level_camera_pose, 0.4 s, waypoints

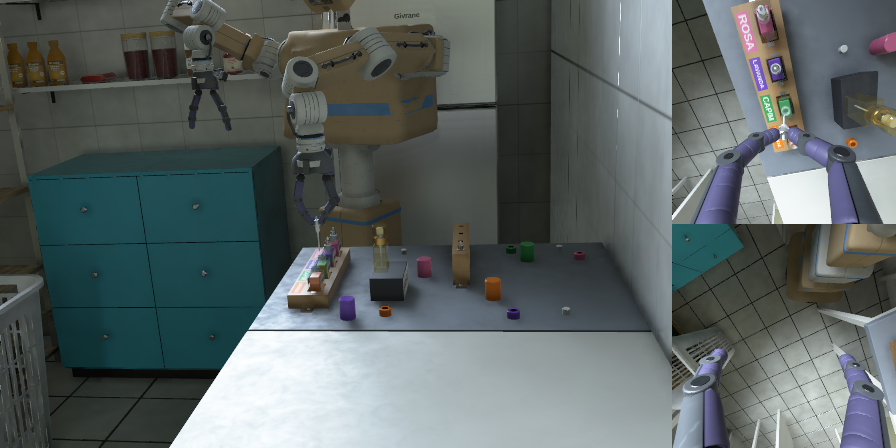R -371 274 2080, 0 100 0, 78 0 -62, 126, tips 0 -74 146, 0 74 147. L -72 420 1553, 0 100 0, 94 0 -35, 7, tips 0 12 146, 0 -12 146. Base. Camera 581, -2 27 96, 100 7 0
R407569770500600500578500438126t500500500i500500500 L482605638500600500594500465007t500500500i500500500 B500500500

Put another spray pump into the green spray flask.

L483605638500600500594500466000t500494497i500509496
